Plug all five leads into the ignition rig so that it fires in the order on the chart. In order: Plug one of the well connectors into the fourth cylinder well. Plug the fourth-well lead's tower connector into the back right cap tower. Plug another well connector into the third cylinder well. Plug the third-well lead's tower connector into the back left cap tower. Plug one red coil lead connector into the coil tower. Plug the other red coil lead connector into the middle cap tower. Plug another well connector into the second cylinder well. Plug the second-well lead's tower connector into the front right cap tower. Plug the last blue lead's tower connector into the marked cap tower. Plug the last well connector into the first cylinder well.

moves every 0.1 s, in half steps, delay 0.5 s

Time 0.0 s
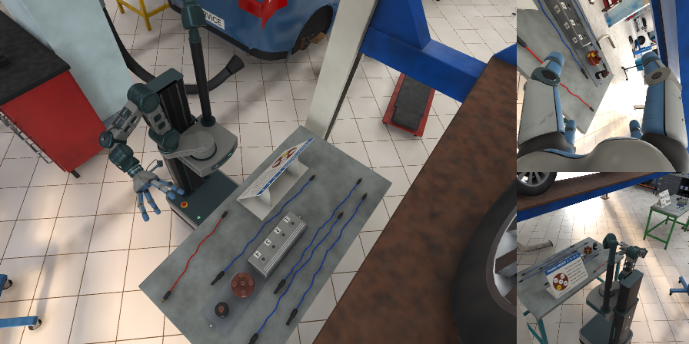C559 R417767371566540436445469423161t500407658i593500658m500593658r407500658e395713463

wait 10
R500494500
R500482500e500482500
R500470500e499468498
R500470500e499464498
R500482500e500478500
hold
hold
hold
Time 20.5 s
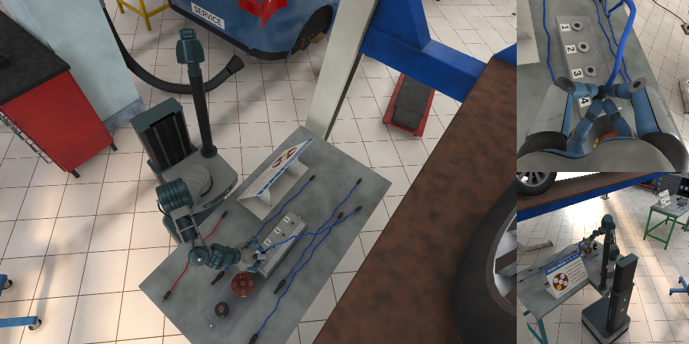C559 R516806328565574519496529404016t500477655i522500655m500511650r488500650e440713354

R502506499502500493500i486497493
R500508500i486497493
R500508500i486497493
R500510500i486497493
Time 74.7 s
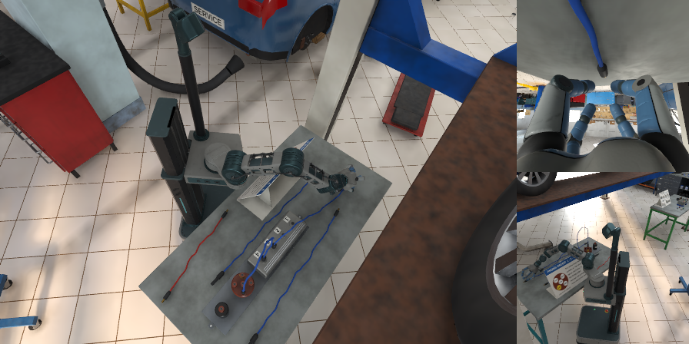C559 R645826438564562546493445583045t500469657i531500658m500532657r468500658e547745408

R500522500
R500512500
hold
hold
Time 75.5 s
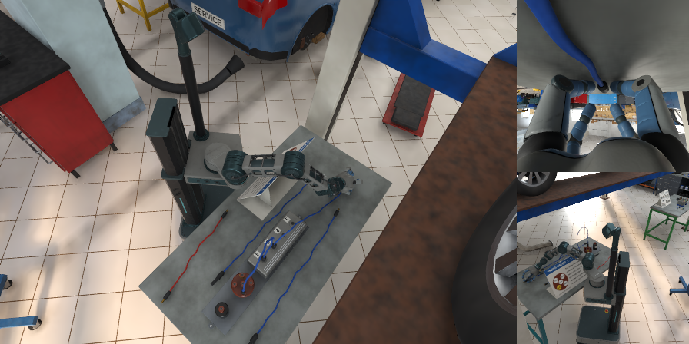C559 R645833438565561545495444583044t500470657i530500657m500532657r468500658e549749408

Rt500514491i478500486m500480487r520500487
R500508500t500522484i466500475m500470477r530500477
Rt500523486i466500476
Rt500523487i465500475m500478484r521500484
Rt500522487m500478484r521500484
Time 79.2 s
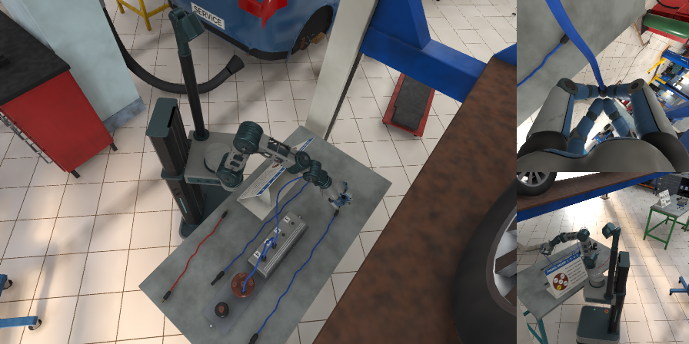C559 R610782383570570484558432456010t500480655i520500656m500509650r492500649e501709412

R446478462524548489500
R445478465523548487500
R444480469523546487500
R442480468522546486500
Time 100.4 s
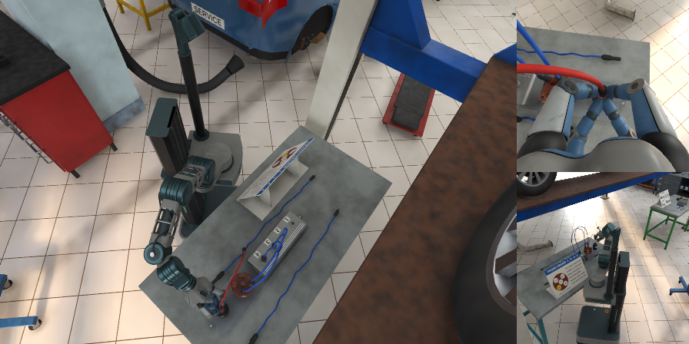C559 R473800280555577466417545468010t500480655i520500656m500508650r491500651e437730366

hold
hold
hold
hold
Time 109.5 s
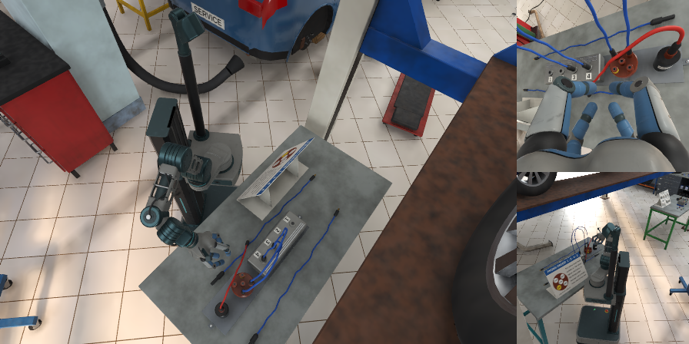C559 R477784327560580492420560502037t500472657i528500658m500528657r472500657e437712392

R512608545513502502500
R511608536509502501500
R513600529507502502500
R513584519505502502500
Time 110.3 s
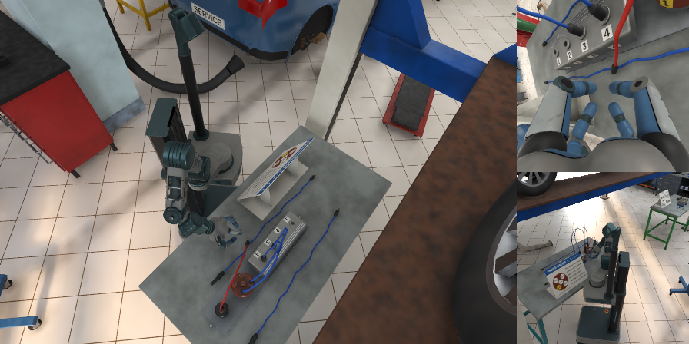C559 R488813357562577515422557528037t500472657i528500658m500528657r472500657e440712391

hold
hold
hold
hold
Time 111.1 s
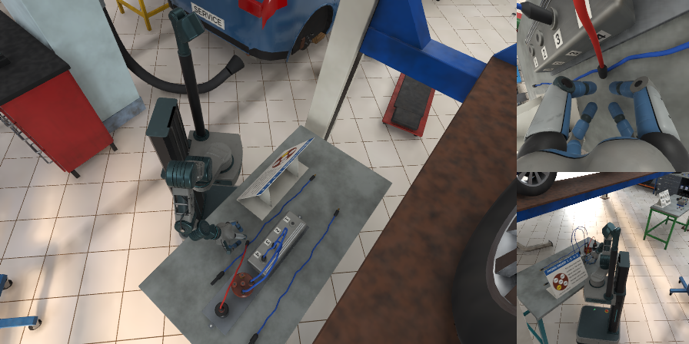C559 R492830358561578517422555530037t500472657i528500658m500528657r472500657e443719378

R519508487
R522510484499500503500
R518510485
R513506489
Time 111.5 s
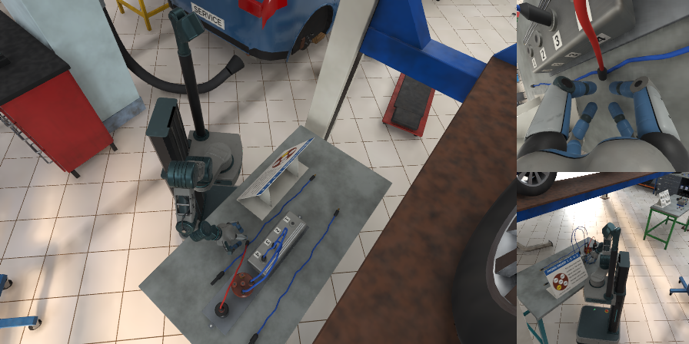C559 R493831357559579517421553529037t500472657i528500658m500528657r472500657e444719377

hold
hold
R500500500
hold
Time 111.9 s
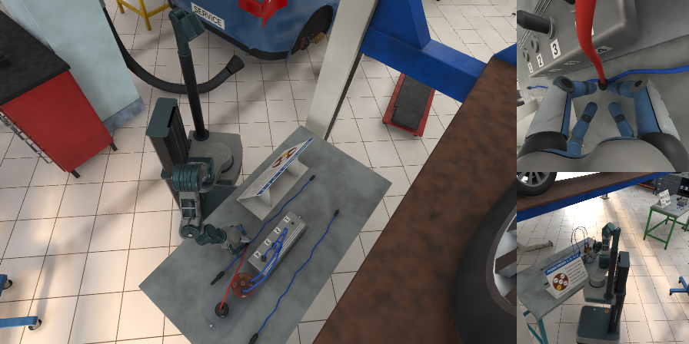C559 R497832354557580518419552527037t500472657i528500658m500528657r472500657e448720375

Rt500505500i494500500m500495500r506500500
Rt500504499i496500498m500497499r504500499
Rt500511496i482500492m500483493r517500493
Rt500504500i495500500m500496500r504500500
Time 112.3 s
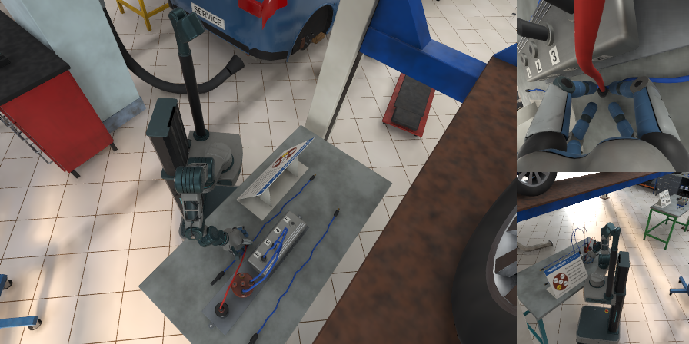C559 R499833352557580517419552527037t500472657i528500658m500528657r472500657e450721373

Rt500497502i504500502
Rm500502504r498500504
Rm500499501r502500501
Rt500503499i496500499r502500499
Rt500515493i478500490m500482490r518500490
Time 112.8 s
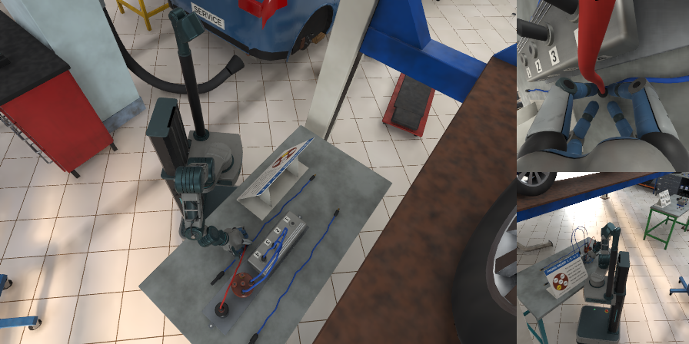C559 R499833352557580517419552527025t500477656i522500656m500522655r479500656e450721373

Rt500505500i495500500m500498501r501500501
Rt500503499i495500498m500496499r503500499
Rt500513493i480500488m500486491r515500491
Rt500517490i474500484m500478485r522500485
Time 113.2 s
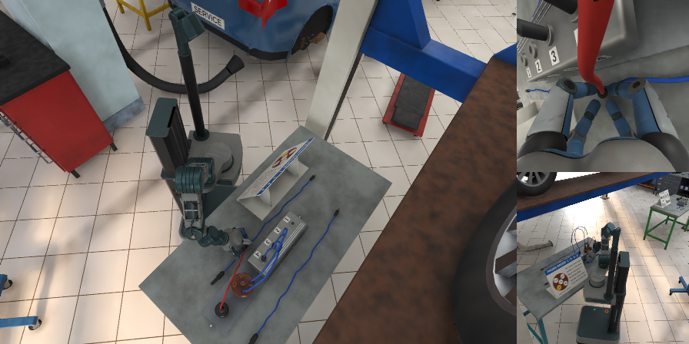C559 R499833352557580517419552527026t500475658i525500658m500519657r481500658e450721373

Rt500514492i477500487m500483489r518500489
hold
Rt500515492i477500486r517500489
Ri476500486m500483490r518500489
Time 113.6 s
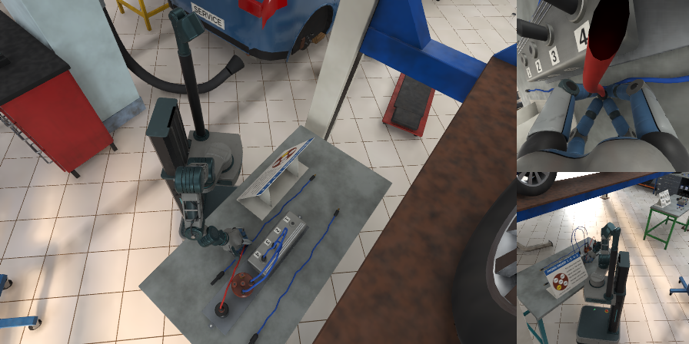C559 R499833352557580517419552527016t500479657i520500657m500513656r486500656e450721373

Rm500483489
Rr518499488
Rr518499488
Ri476499486r518499489
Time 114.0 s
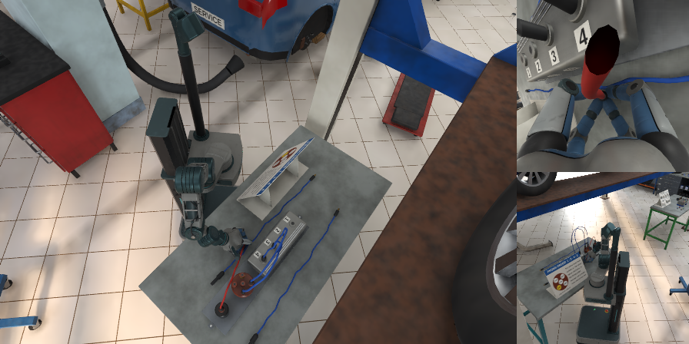C559 R499833352557580517419552527011t500480656i519500656m500510653r489500654e450721373

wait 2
R495488504
R491474505i476499486m501484490r518499489
R489460504498500501500i476499486m501484490r518499489
R489450498496500501500i476499486m501484490r518499489
R493436486492502501500i476499486m501484490r518499489
R496424472487502500500t500517491i474499484m501482488r519499487e491472558
R498420452480502503500t500519489i471499481m501479485r523499484e495476557
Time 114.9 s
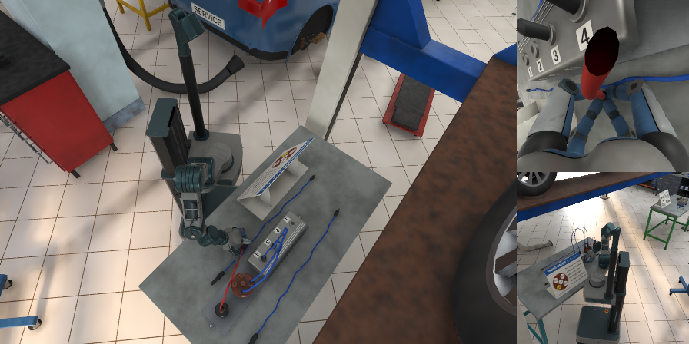C559 R499832353557580517419552527011t500480656i519500656m500510653r489500654e450721374

R497422437472502506500t500521487i468498477m501476482r526498481
R500432428468502505500t500520488i469498479m502477484r525498483
R500440423464502506500t500518490i472498482m502480487r521498485
R497444420462500507500t500516491i475498484m502483489r519498487
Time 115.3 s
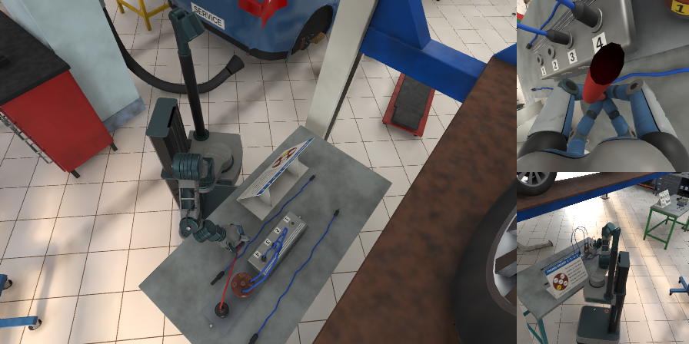C559 R496820351557582512419552526011t500480656i519500656m500510653r489500654e448715383

R498446422460500508500i475498484m502483489r519498487
R496450423460498508500t500517491i473498483m502481488r521498486
R492458424460498508500i473498483m502481488r521498486
R487488428463498509500i474498484m502483489r519498487
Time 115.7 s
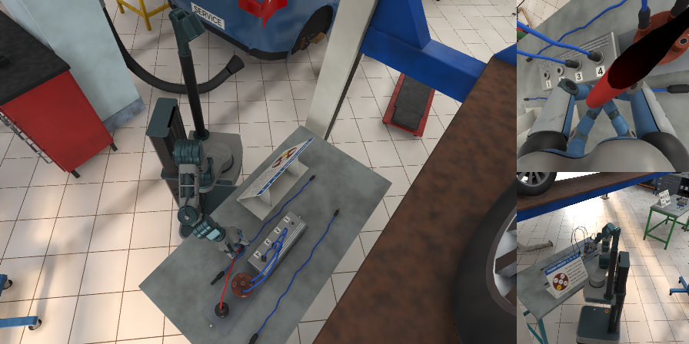C559 R496804337553584494417554516010t500481655i518500655m500510653r490500653e448710394

R486522437467498508500t500519489i471498481m502479486r523498484
R495546455477498506500t501522487i467498477m502476483r526498481
R503554471486500503500t501524486i464498474m502473480r529498478
R509548484i464498474m502473480r529498478e500512466
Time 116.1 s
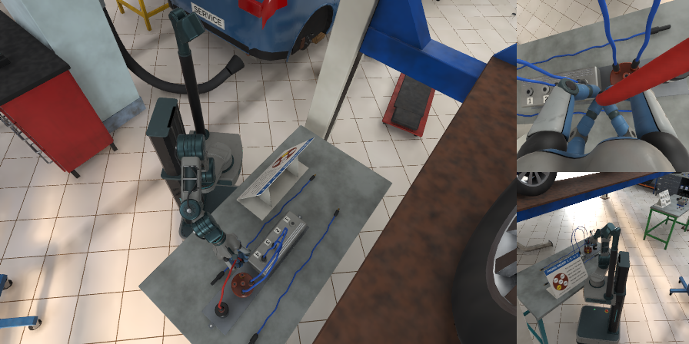C559 R495793320549582471414551500011t500481655i518500655m500510653r489500654e450708399

R507538491t501524485i465498474m502474480r529498478
R503522497i465498474m502474480r528498478
Rt501522487i467498477m502477483r526498481
Rt501516491i474497484m503484490r518497488
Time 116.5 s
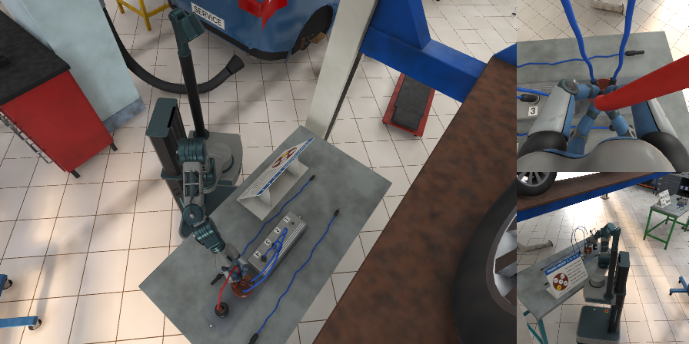C559 R493798307546577456412546488010t500481655i518500655m500510653r490500653e452709396

R500500500i474497484m503484490r518497488
R500500500501500502500i474497484m503484490r519497488
R503502497505498507500t501517491i474497484m503484490r519497488
R505504496508494512500t501517491i474497484m503484490r519497488
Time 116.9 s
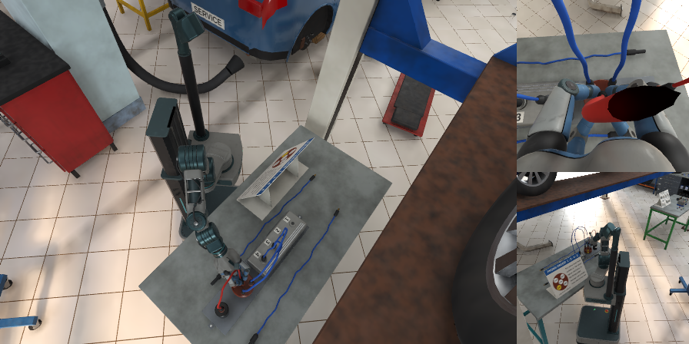C559 R495805305545576454412545488010t500481655i518500655m500510653r490500653e452711390

R506506494512492515500t501517491i474497484m503484490r519497488
R504508492510492516500t501517491i474497483m503484490r519497488
R504506494510492516500t501517491i474497483m503484490r519497488
R504506494509492514500t501517491i474497483m503484490r519497488
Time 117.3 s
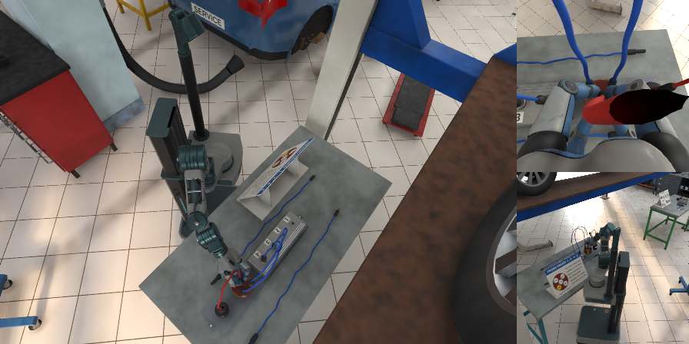C559 R494805305545577455411544488011t500480655i518500655m500510653r489500654e452711390

R505502496505496509500t501517491i474497483m503484490r519497488
Rt501517491i474497483m503484490r519497488
Rt501517491i474497483m503485490r519497488
Rt501517491i474497483m503485490r519497488
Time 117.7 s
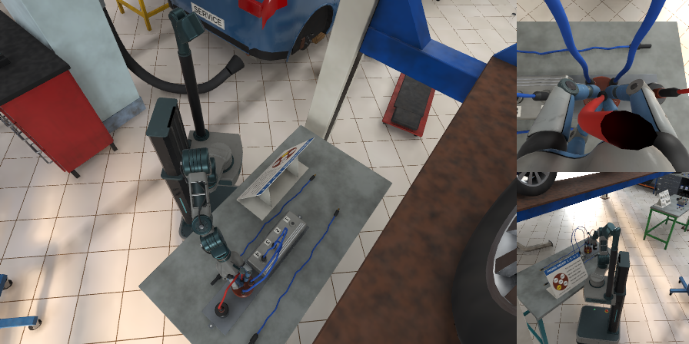C559 R495806304538585463408536486011t500481655i518500655m500510653r489500654e456712387

R500502500502500499500t501517491i473497483m503485490r519497488
R500504500509500501500t501517491i473497483m503485490r519497488
R500508500514500503500t501517491i473497483m503485491r519497488
R500510500t501517491i473497483m503485491r519497488
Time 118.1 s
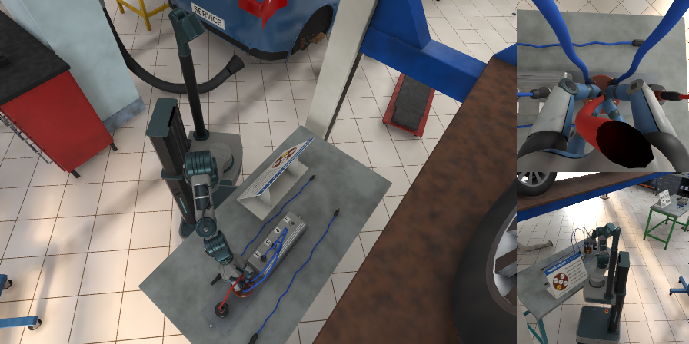C559 R496807304535588467406531485011t500481655i518500655m500510653r489500654e458713385

R501510502t501517491i473497483m503485491r518496488
R501506502t501517491i473497483m503485491r518496488
R500508500t501517491i473496483m503485491r518496488
R500508500t501517491i473496483m504485491r518496488
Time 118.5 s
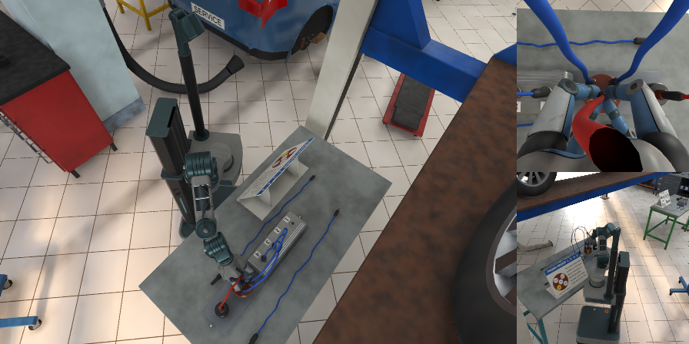C559 R496808304534589470406531486011t500481655i518500655m500510653r489500654e458714384

R500508500t501517491i473496483m504485491r518496488
Rt501519490i471496481m504483490r520496487
Rt501521487i468497477m503480486r524496483
Rt501519490i471496481m504483490r520496487
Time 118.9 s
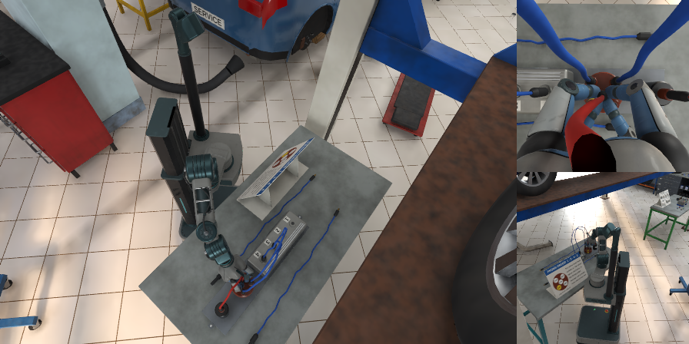C559 R496810304533590473406531487011t500481655i518500655m500510654r489500654e459715382

Rt501521488i468496478m504480487r523496484
Rt501518490i473496482m504485491r518496488
R501506502t501520489i469496479m504482488r522496485
R501512502t501523487i466496476m504478485r525496482
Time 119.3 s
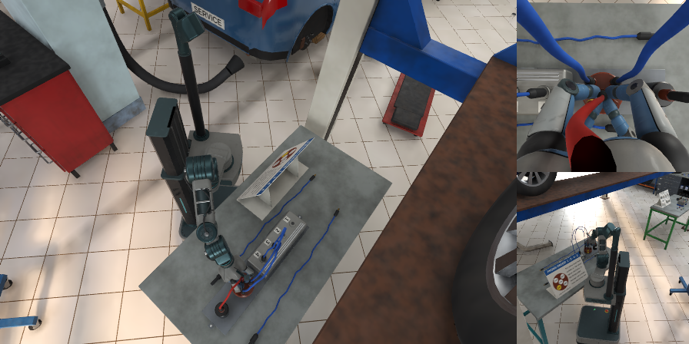C559 R496811304533590472406531487011t500481655i518500655m500510654r489500654e459715381

R500516500t501525484i463497471m503475481r528496478
R500518500t501525484i463497472m504475482r528496478
R501516502t501525485i465496474m504476483r528496479
R501518502t501524485i464496473m504475482r528496478
R500520500503500501500t501524485i464496473m504475482r528496478
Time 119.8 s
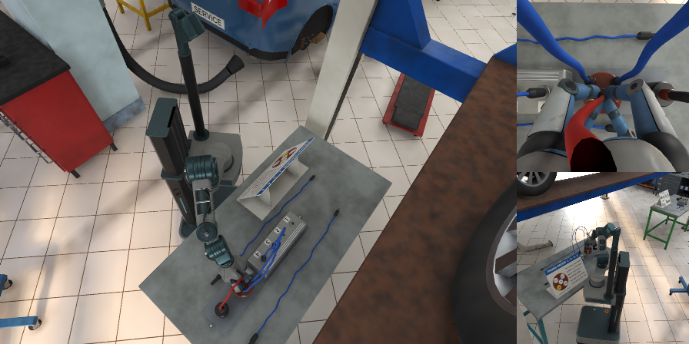C559 R496811304533590472406531487010t500481655i518500655m500510653r489500654e459715381

R500522500t501524485i464496473m504475482r528496478
R501520502t501525485i464496473m504475482r528496478
R501522502t501524485i464496473m504475482r528496479
Ri465500474m500471476r530500476
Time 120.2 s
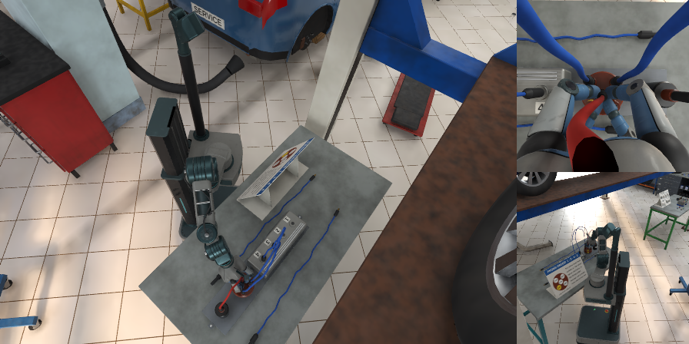C559 R496813304534590472406531487010t500481655i518500655m500510653r490500653e459716380

R501522502
hold
hold
R501516502
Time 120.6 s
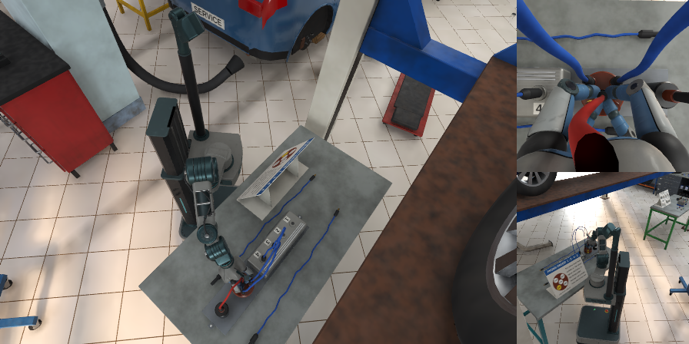C559 R496814304534590472406531486010t500481655i518500655m500509653r490500653e459716379

R501508502
R501502502
R501496502
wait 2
R501500502t500518490i472500482m500477483r524500483
R500502500t500506497i490500495m500492495r509500495
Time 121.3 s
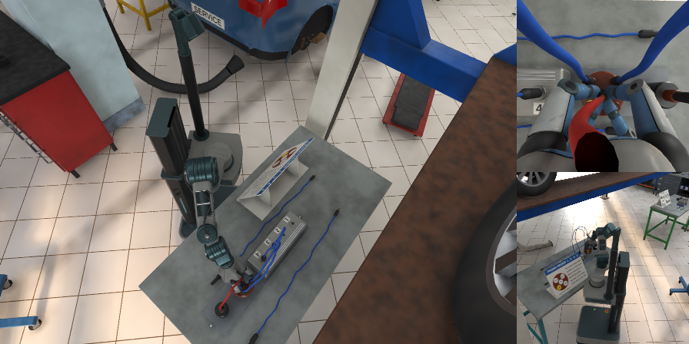C559 R496814304534590472406531487010t500481655i518500655m500509653r490500653e459716380

Rt500499500i501500500m500501500r499500500
Rt500497500i503500500m500503500r497500500
R498500501t500496500i504500500m500504500r495500500
R495498504t500487501i513500501m500517502r483500502
R493496509t500487501i515500501m500519503r482500503
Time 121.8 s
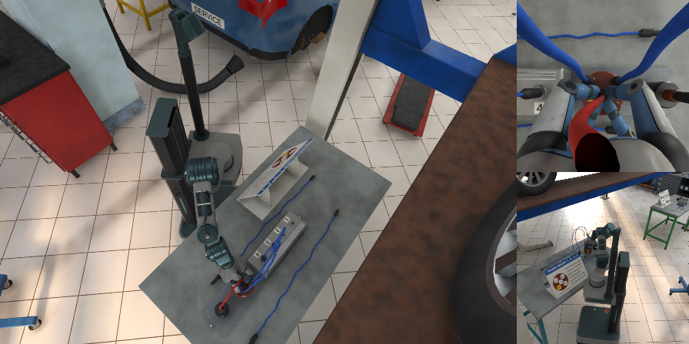C559 R496814304533590473406531487010t500481655i518500655m500509653r490500653e460716380

R491496512t500491502i509500501m500516503r485500503
R490498514496498495500t500494502i506500502m500511503r490500503
R485502516495498491500t500498501m500509502r491500502
R476502521494500489500t500501500i501500500m500508502r491500502
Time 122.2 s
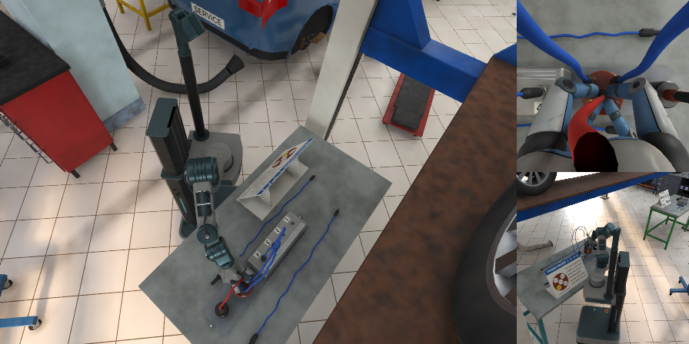C559 R496814304533590473406531487019t500476655i523500656m500514653r485500654e459716380

R472500523494500489500t500502500i499500500m500507502r495500501
R468498524494498494500m500501501r499500500
R466498523495498498500m500498500r501500500
R478500516497498499500r502500500
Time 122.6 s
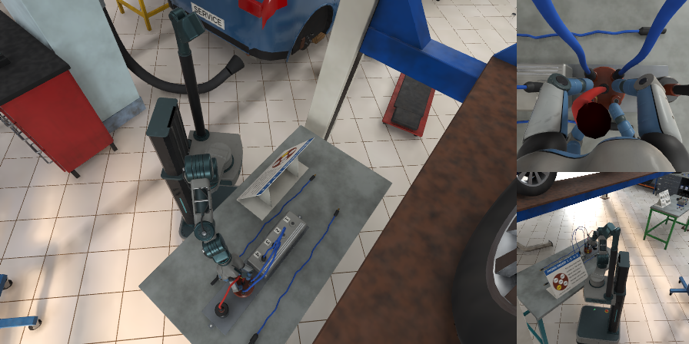C559 R494813307535589471406532486047t500464657i534500657m500530656r471500656e458715382

hold
R498502501r501500500
hold
hold
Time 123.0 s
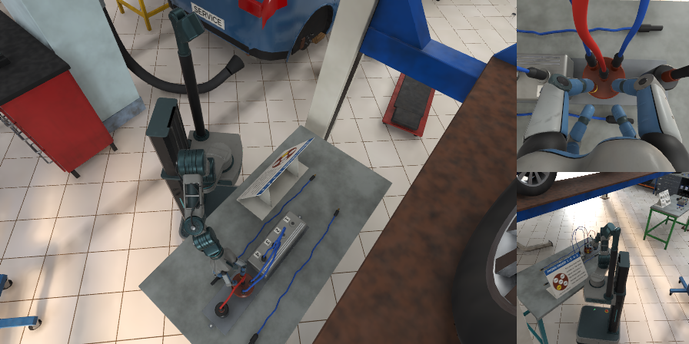C559 R487813311540586468408537484052t500466657i534500658m500536658r464500657e452713386

R500486500
R500472500
R500458500499498503500
R500448500499496504500e496490529
R499432498498496507500e496488536
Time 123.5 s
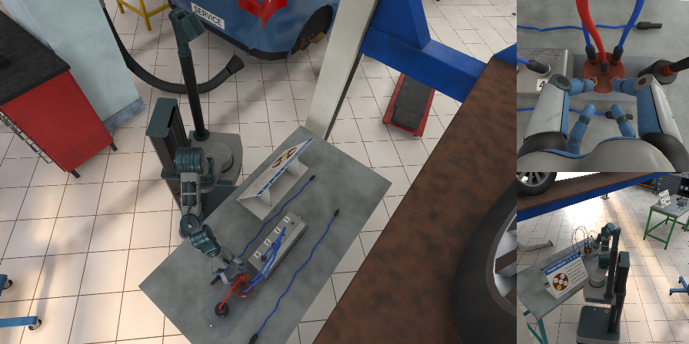C559 R485813313541585467409537483050t500466657i534500658m500535658r466500657e450712388

R497416499499496509500
R498400501498494513500
R498390501499492515500
R496390499497488522500
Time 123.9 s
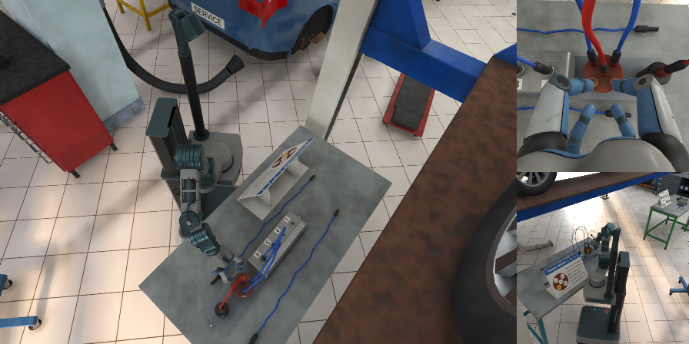C559 R485808313540585467409536482050t500466657i534500658m500535658r466500657e450711391

R491400499496486529500
R492420501496480537500
R491438503497474544500
R489456504496470548500
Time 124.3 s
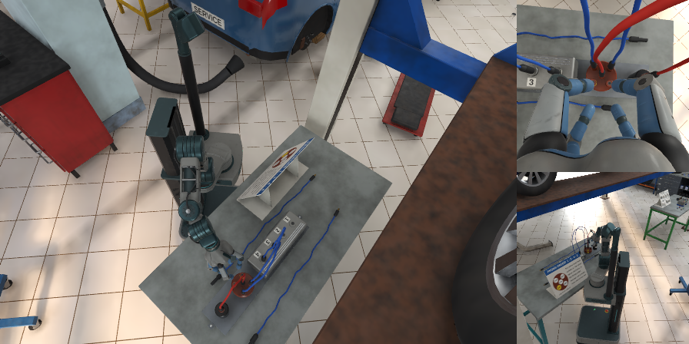C559 R485791313536588467407530479050t500466657i534500658m500535658r466500657e450708399

R489470506495468551500
R488484508497466552500
R487494511498466554500
R484502510500466553500
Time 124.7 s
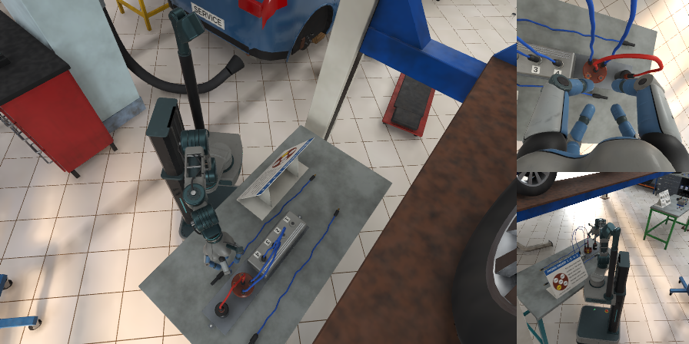C559 R482770313521592468406510468050t500466657i534500658m500534658r466500657e454707404

R484510508500464553500
R486520507500464553500e537502497
R487528505500464553500e525502499
R489538504501464551500
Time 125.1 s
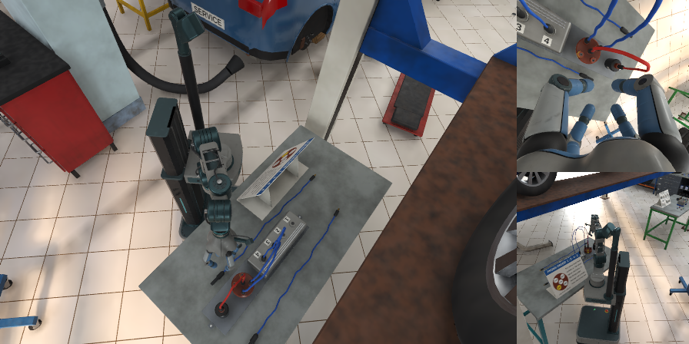C559 R479762314497594467418478447049t500466657i534500658m500534658r466500657e465707405

R491550503502466548500
R494566502503468544500
R496580501502470540500
R496594501501476532500
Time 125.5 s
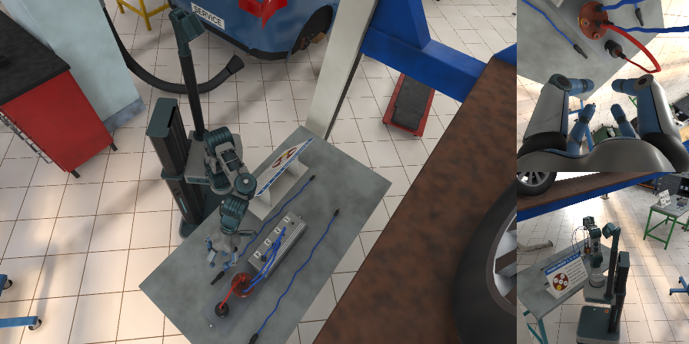C559 R475764316473588461447453430049t500466657i534500658m500534658r466500657e475707405

R498604501501480525500
R498614501501484521500
R500616500502486518500
R501614502501486515500
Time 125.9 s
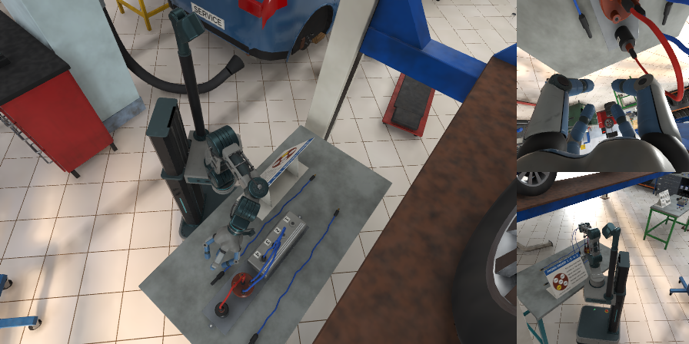C559 R473774316456577453484442420050t500466657i534500658m500534658r466500657e478707405

R499606503500488513500
R499588503501490510500
R501572502503494508500
R501554502
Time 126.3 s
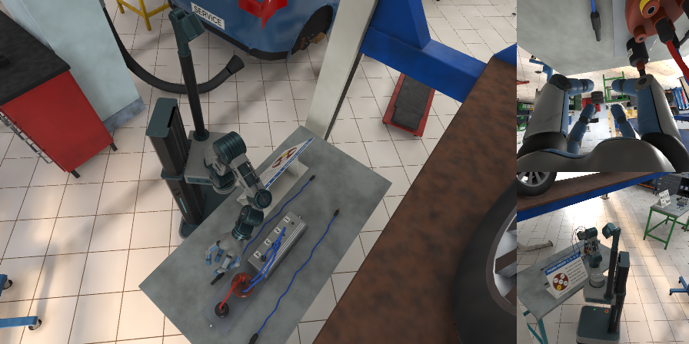C559 R472795316448567447508442419050t500466657i534500658m500534658r466500657e486710398

R500540500500498500500
R500522500
hold
hold
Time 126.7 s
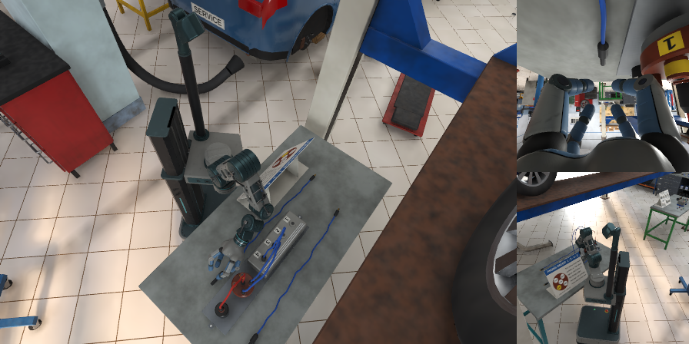C559 R472816315446562443520444420050t500466657i534500658m500534658r466500657e499718385

hold
R500510500500502500500
R501520497500504500500
R503528497
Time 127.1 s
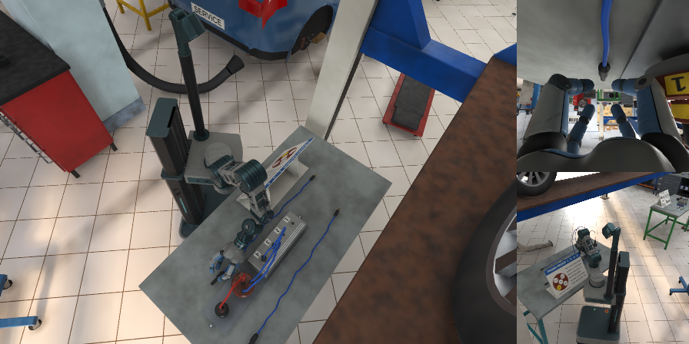C559 R472825315446561442522444420050t500466657i534500658m500534658r466500657e504724380

R502530499
R500528500
R500522500
R500512500
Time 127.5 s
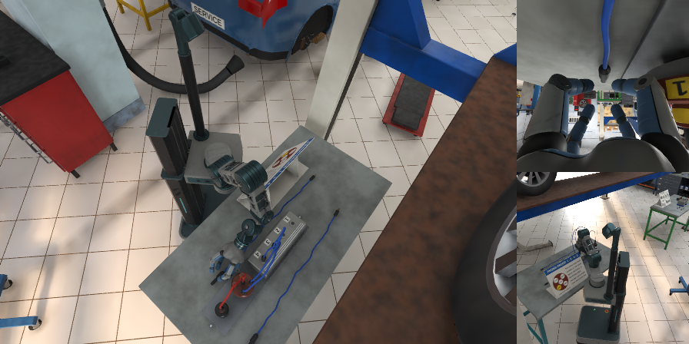C559 R472827316446561443521444420050t500466657i534500658m500534658r466500657e504725379

R501504502
Ri502500500
hold
Rt500505501i495500501m500494500r506500500
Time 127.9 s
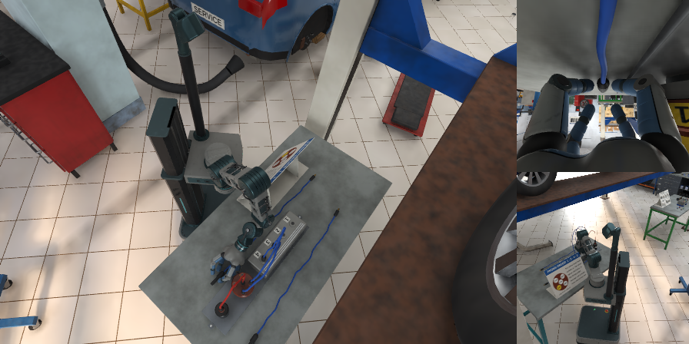C559 R472833315445561443521444420050t500466657i534500658m500534658r466500657e507730376

R500504500t500511501i489500501m500488500r512500500
R500506500t500512500i489500500m500488500r512500500
R500506500t500506497i491500497m500491497r508500497
R500506500t500514491i477500487m500479488r521500488
R500506500t500523486i465500477m500468479r531500479
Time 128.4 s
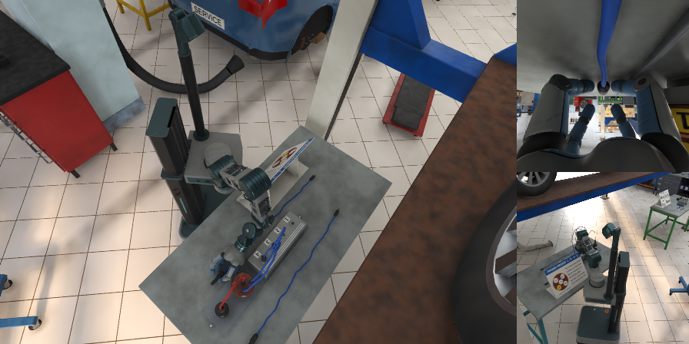C559 R472833315445561443521444420048t500467657i532500657m500534658r466500657e508731375

R500504500t500525486i463500475m500471480r529500480
R500504500t500525486i463500474r520500485
Ri463500474
hold
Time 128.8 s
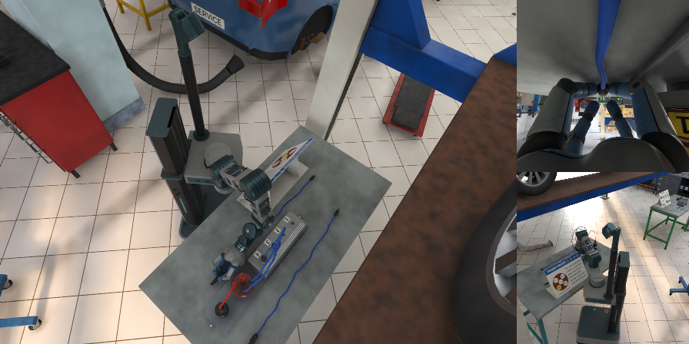C559 R472834315445561443521444420026t500476657i524500658m500521656r479500656e508731374

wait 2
R493490498
R489474498500500500500
R487458498501502496500
R494446502502504493500
